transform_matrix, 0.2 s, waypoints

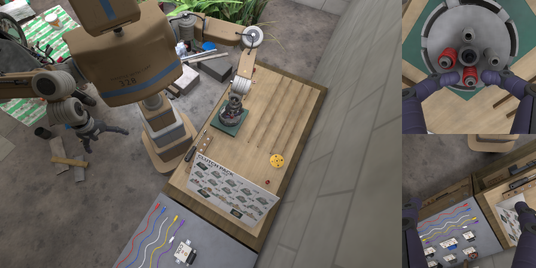R 340 -228 1274, 0 0 -100, 0 100 0, 126, tips 0 -74 146, 0 74 147. L 350 363 930, 0 0 -100, 25 97 0, 25, tips 0 23 130, 0 -19 130. Base. Camera 755 -20 1961, -36 16 -92, 48 88 -4
right matrix: -1.000 0.001 -0.001 0.340 0.001 1.000 0.000 -0.228 0.001 0.000 -1.000 1.274; gripper: 0.126; thumb: 0.000 -0.074 0.146; index: 0.000 0.074 0.147
left matrix: -0.968 0.252 0.002 0.350 0.252 0.968 0.000 0.363 -0.002 0.001 -1.000 0.930; gripper: 0.025; thumb: 0.000 0.023 0.130; index: 0.000 -0.019 0.130
base: 0.000 0.000 0.000

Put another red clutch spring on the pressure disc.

left gripper: 0.030; index: 0.000 -0.023 0.130
